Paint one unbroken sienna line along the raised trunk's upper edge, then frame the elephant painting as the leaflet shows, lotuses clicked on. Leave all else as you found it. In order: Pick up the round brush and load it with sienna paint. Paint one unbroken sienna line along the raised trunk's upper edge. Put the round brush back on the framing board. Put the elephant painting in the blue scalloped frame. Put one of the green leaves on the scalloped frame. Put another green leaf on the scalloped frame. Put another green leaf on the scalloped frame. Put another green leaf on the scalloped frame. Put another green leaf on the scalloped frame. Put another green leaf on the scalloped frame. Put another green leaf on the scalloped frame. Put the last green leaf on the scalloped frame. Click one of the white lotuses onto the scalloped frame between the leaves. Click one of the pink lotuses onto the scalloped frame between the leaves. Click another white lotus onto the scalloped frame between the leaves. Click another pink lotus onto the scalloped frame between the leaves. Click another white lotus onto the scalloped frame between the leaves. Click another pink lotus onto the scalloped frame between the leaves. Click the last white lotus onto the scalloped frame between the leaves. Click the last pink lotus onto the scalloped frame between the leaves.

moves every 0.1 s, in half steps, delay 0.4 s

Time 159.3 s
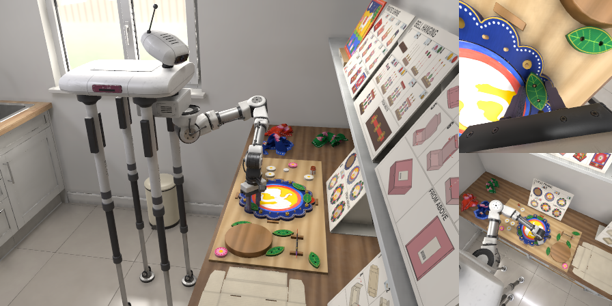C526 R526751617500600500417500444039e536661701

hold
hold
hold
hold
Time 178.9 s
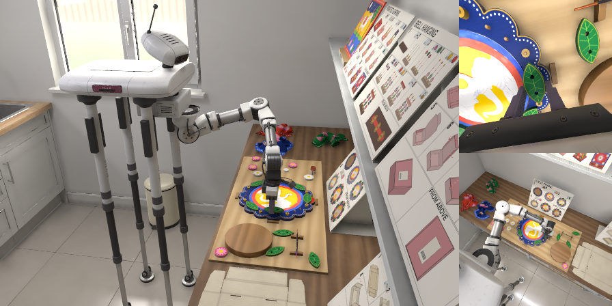C526 R546746604500600501481501402038e538659690

R500512500
R500514500
R500514500
R500512500
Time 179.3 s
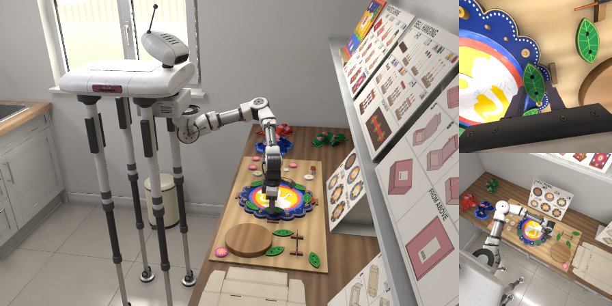C526 R546746604500600501481501402038e538660690

R500512500
R500512500
hold
hold
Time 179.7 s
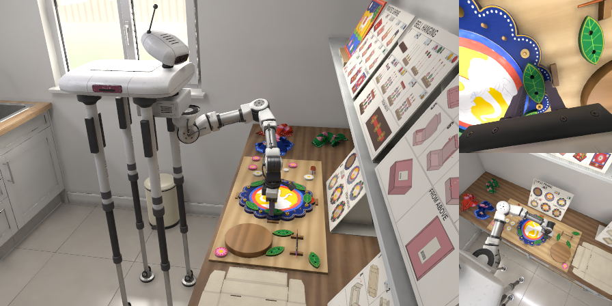C526 R546749604500600501481501402038e539662690

hold
hold
hold
hold
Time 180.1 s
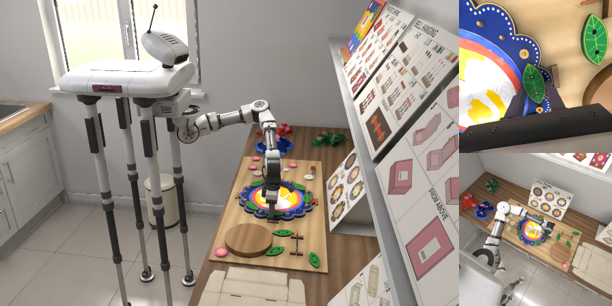C526 R546751604500600500481500402038e539662689

hold
hold
hold
hold
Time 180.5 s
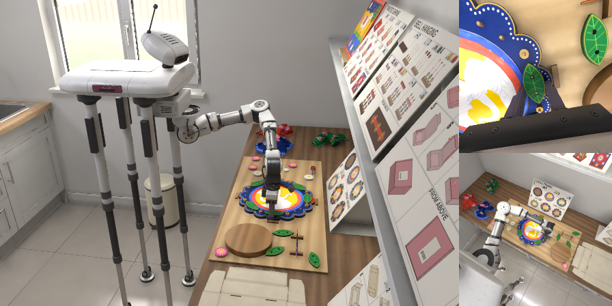C526 R546751604500600500481500402038e539662689

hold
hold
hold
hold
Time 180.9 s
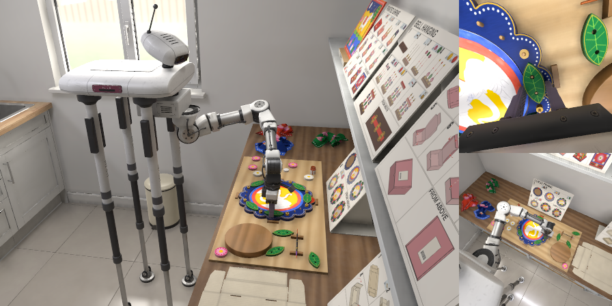C526 R546751604500600500481500402038e539662689

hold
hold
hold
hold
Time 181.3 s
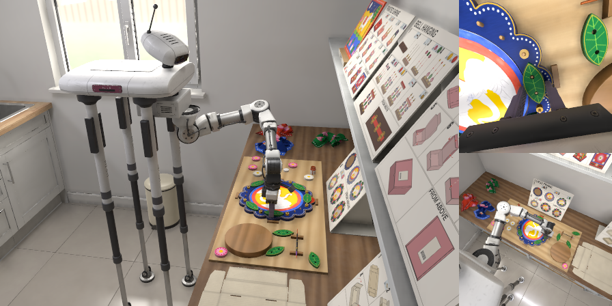C526 R546751604500600500481500402038e539662689

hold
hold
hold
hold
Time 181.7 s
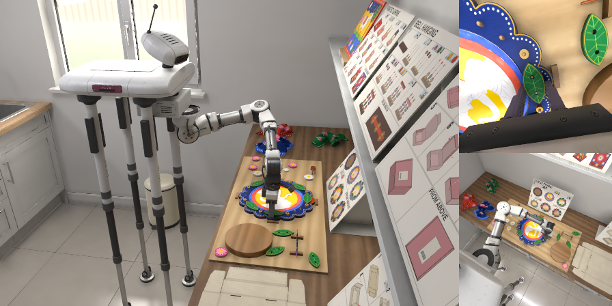C526 R546751604500600500481500402038e539662689

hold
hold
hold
R500502500500500500510
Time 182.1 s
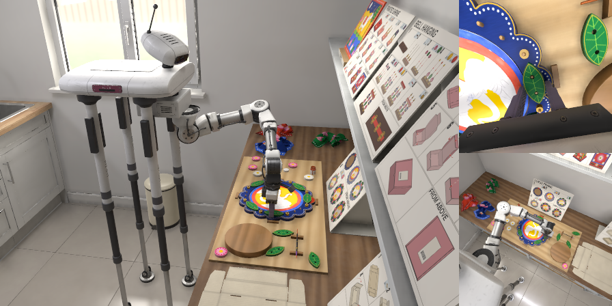C526 R546751604500600500481500402038e539662689

hold
hold
hold
hold
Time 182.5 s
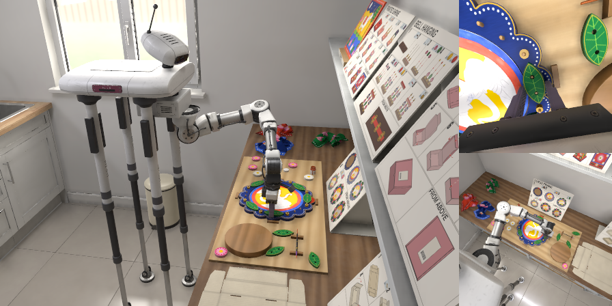C526 R546751604500600500481500402038e539662689

hold
R500498500
R500486497
R502472493500498500494e496478496
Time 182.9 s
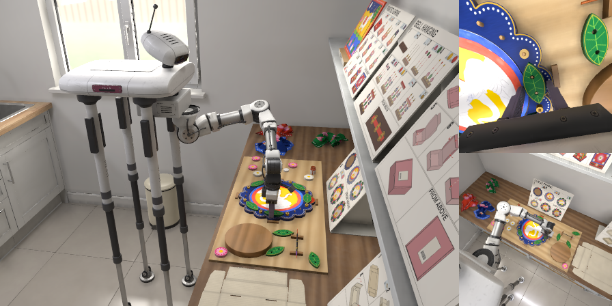C526 R546751604500600501481501402048e539663689

R503460472500490500500
R503460445500480500500
R502472421500470500500
R502488410500464500500e502504415
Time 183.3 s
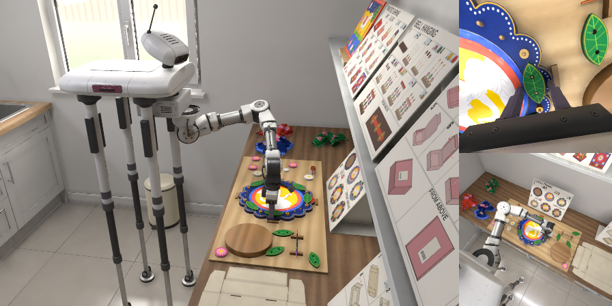C526 R546749604500600500481500402048e539661689

R502498404500462500500e499510407
R502502404500464500500e495514405
R502502404500464500500e491518406
R504500402499464499500e485518406
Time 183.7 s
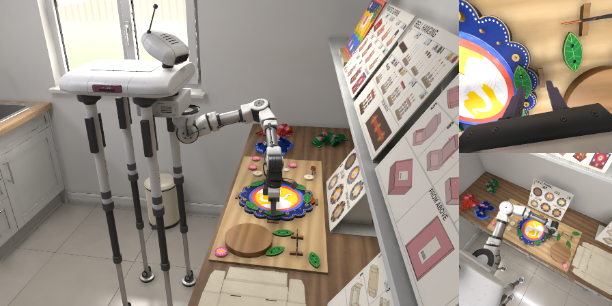C526 R546743594500600500493500400042e539659681

R504500402499464499500e480518406
R502502404499464499500e474520406
R502508412500468500500e471526412
R502516424500476500500e469526421
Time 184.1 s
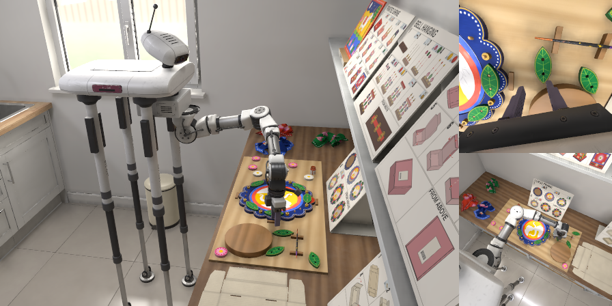C526 R546743572499600501523501403042e537663657

R503524442499486499500e476528440
R502526459499494499500
R503518477499498499500
R502508490
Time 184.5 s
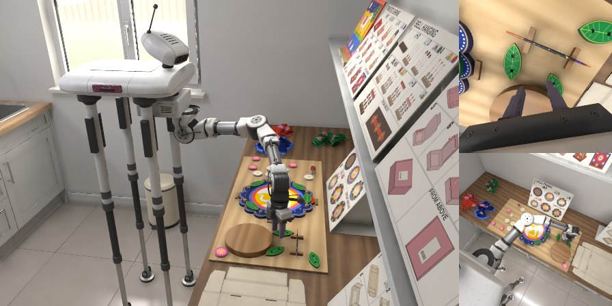C526 R546743556499600501543501410042e533666643

hold
hold
hold
hold
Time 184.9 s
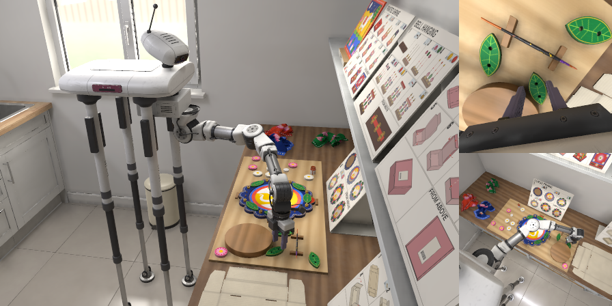C526 R547748547499600501549501413042e528672633

hold
hold
hold
hold
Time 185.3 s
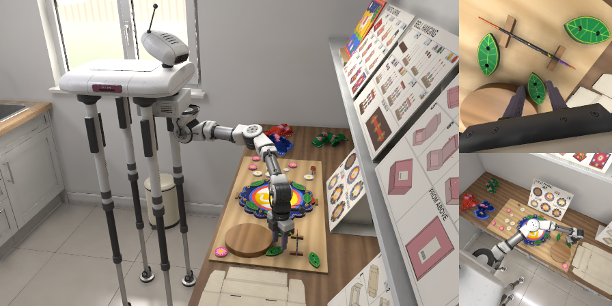C526 R547748546500600501549501413042e528672633

hold
hold
hold
hold
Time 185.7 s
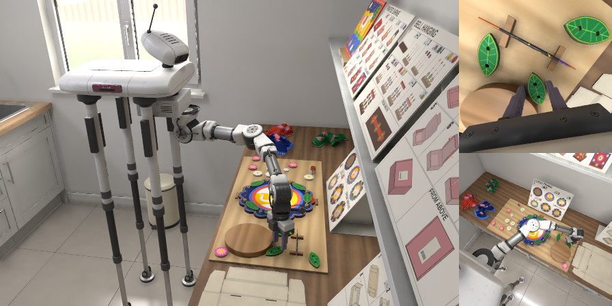C526 R547748546500600501549501413042e528672633

hold
hold
hold
hold
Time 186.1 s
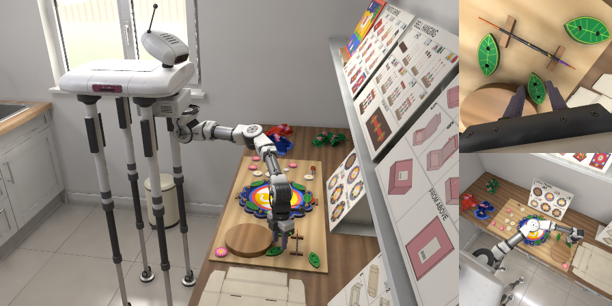C526 R547748546500600501549501413042e528672633

hold
R499512501
R499524501
R499532501
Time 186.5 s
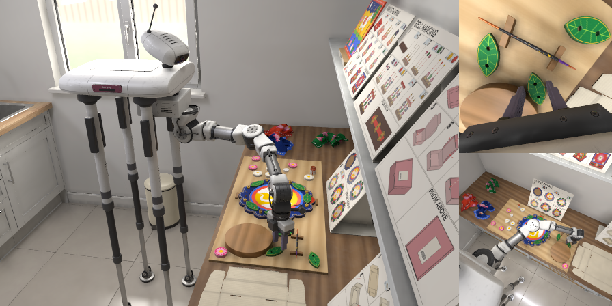C526 R547748546500600501549501413042e528672633

R500528500
R500518500
hold
hold
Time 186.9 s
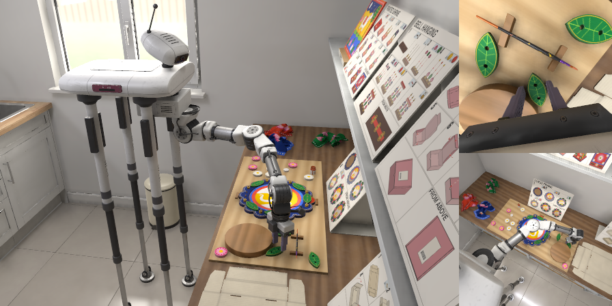C526 R546750547500600501549501413042e529673633

R500500500500500500489
hold
hold
hold
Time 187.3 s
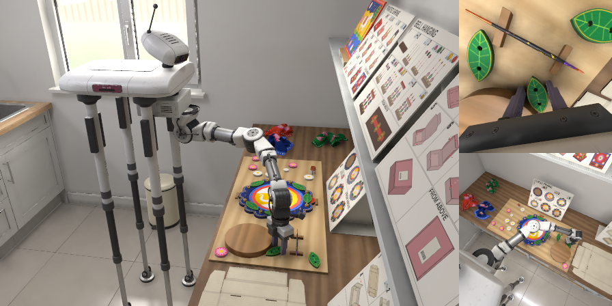C526 R546754547500600501549501413042e529675633

hold
hold
R500496500500500500494
R500482500
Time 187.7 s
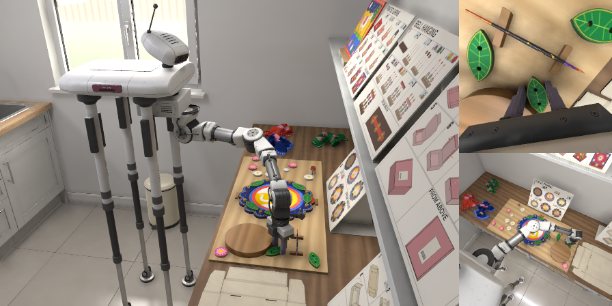C526 R546754547500600501549501413037e529675633

R501464501
R507442513e505462517
R515434530500498500500e512452533
R528450561500496500500e525460561
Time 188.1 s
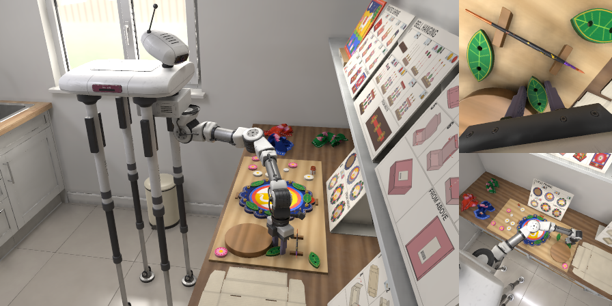C526 R546754547500600501549501413037e529675633

R542478587501496501500e532474583
R549496600501496501500e532480591
R549498603501496501500e528484593
R547498602500496500500e522482590
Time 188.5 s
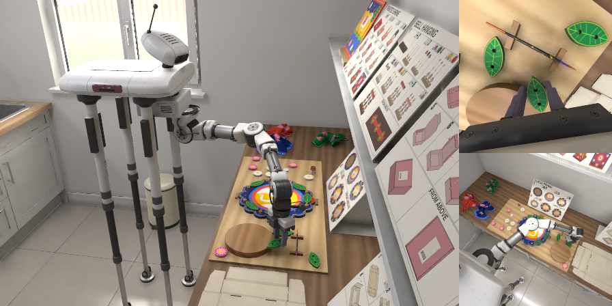C526 R548742550500600500549500413037e531667640

R549500603500496500500e518488591
R547502602501496501500e511486584
R549500603501496501500
R547498602500496500500
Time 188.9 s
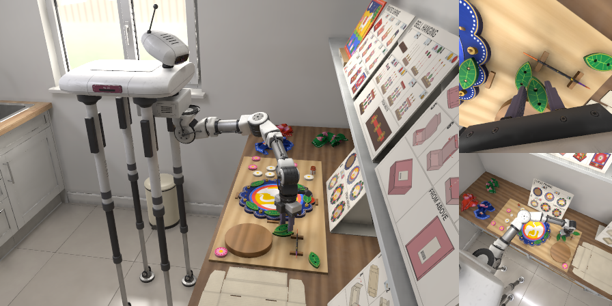C526 R557741568500600501552501414037e536664654

R547502602500496500500
R542510590e498498565
R536518576501498501500e497500549
R527522554
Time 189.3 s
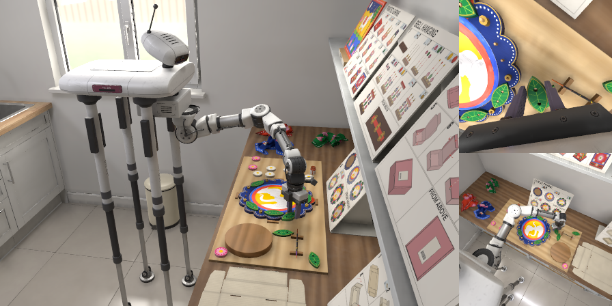C526 R568741591500600501554501416037e539661676

R519524537500498500500
R511518520
R503508509
R499500501501500499500
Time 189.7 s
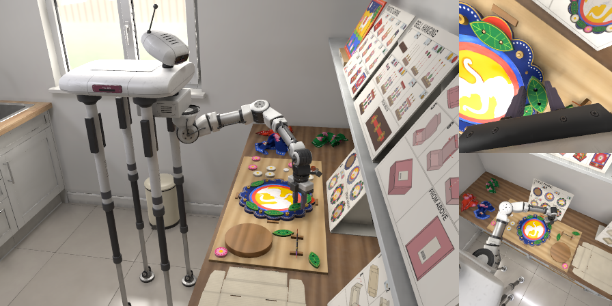C526 R576743608499600501556501417037e539661688

hold
hold
hold
hold
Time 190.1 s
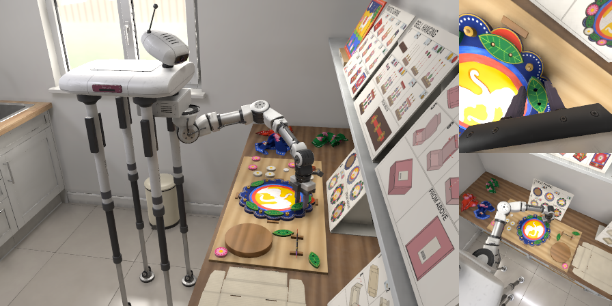C526 R578746611499600501556501417037e539663689

hold
hold
hold
hold
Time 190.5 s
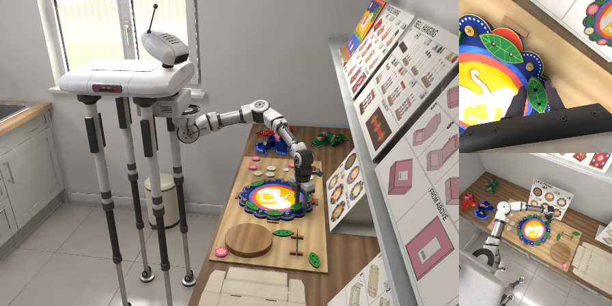C526 R578746612500600501556501417037e539662689

hold
hold
hold
hold
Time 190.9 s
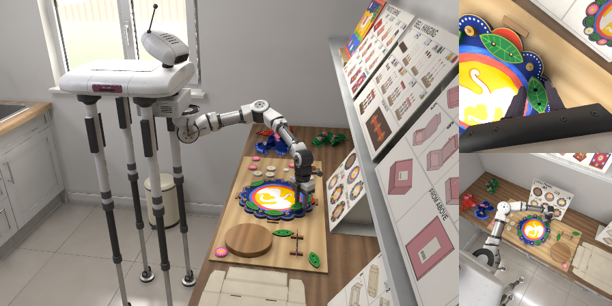C526 R578746611500600501556501417037e539662689

hold
hold
hold
hold
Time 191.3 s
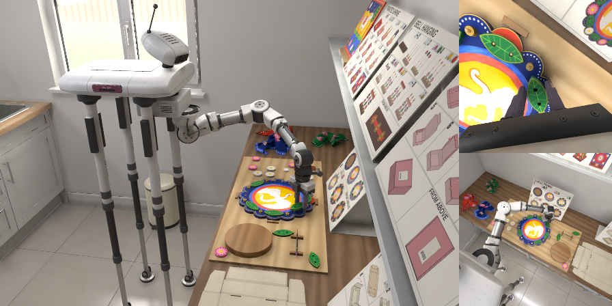C526 R578746611500600501556501417037e539662689

hold
R501504499
R501510499
R500514500
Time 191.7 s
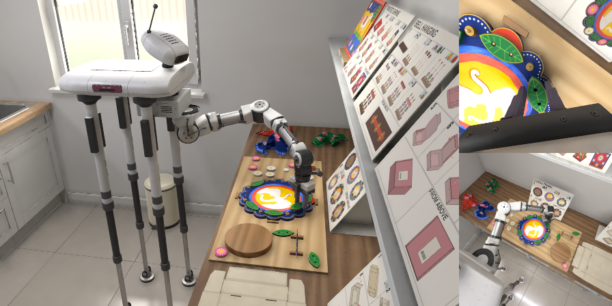C526 R578746611500600501556501417037e539662689

R500512500
R500512500
R500512500
R500514500501500499500
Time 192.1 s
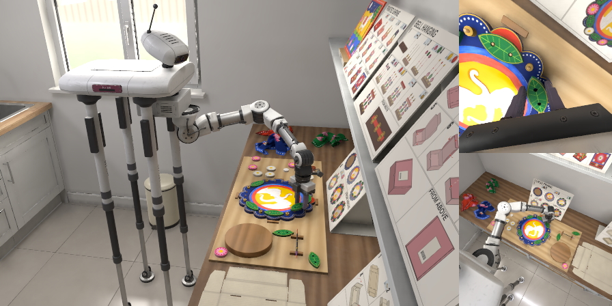C526 R578747611500600501556501417037e539663689

R500512500
hold
hold
hold
